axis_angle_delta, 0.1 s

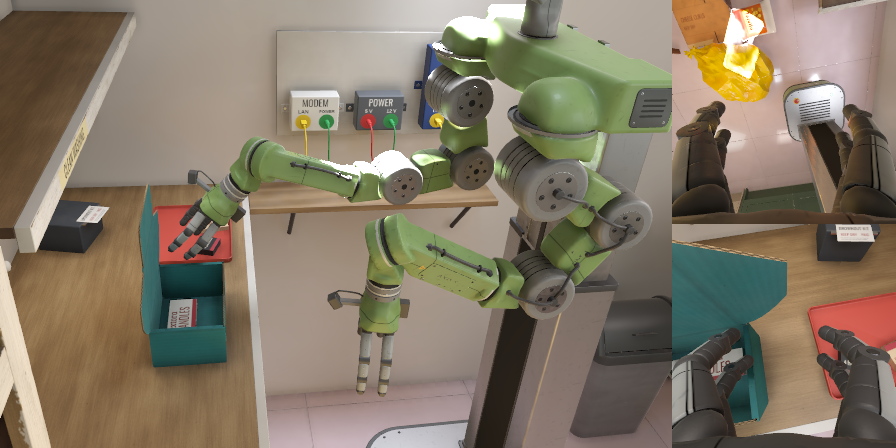R 663 -150 121, 64 -11 -76, -17 -98 0, 87, tips 18 -57 147, 18 47 147, -18 49 147, -18 -46 147. L 330 202 64, 4 -3 -100, -20 -98 2, 126, tips 18 74 147, 18 -74 147, -18 -74 147, -18 74 147. Base. Camera 577 1055 851, -17 -85 -50, -99 16 5

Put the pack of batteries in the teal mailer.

right position: -1.0 -5.2 -1.0; rotation: -0.13 -0.26 -0.96 3.7; gripper: 7.6; thumb: 0.0 0.9 0.0; index: 0.0 -0.4 0.0; middle: 0.0 -0.5 0.0; ring: 0.0 0.3 0.0
left position: 0.0 0.0 0.0
base: 0.0 0.0 0.0
